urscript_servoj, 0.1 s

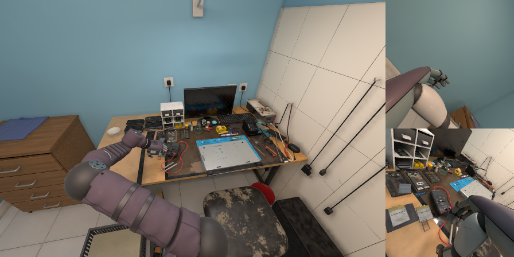R joints -31 71 -71 92 10 44 99, 578 -457 99, 11 -3 -99, -40 -92 -2, 54, tips 15 7 139, 21 77 140, 4 77 140, -12 77 136, -27 80 121. L joints -45 50 -60 142 16 -78 112, 580 327 295, 95 -30 4, -30 -95 5, 114, tips 15 24 137, 21 -109 141, 4 -109 140, -13 -110 136, -28 -111 118. Torso joints 497. Camera 24 -70 804, 46 -64 -61, -82 -58 0
servoj([-0.5472, 1.2447, -1.2328, 1.5974, 0.1802, 0.7686, 1.7333]) # right
rq_move(134) # right
set_thumb([0.015, 0.007, 0.139]) # right
set_index([0.021, 0.077, 0.140]) # right
set_middle([0.004, 0.077, 0.140]) # right
set_ring([-0.012, 0.077, 0.136]) # right
set_little([-0.027, 0.080, 0.121]) # right
servoj([-0.7818, 0.8670, -1.0391, 2.4718, 0.2873, -1.3646, 1.9563]) # left
rq_move(0) # left
set_thumb([0.015, 0.024, 0.137]) # left
set_index([0.021, -0.109, 0.141]) # left
set_middle([0.004, -0.109, 0.140]) # left
set_ring([-0.013, -0.110, 0.136]) # left
set_little([-0.028, -0.111, 0.118]) # left
set_torso([0.497])

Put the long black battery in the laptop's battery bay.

servoj([-0.5042, 1.3696, -1.1994, 1.3198, 0.2111, 1.0361, 1.9995]) # right
set_middle([0.004, 0.076, 0.140]) # right
servoj([-0.7806, 0.8674, -1.0383, 2.4717, 0.2872, -1.3670, 1.9570]) # left
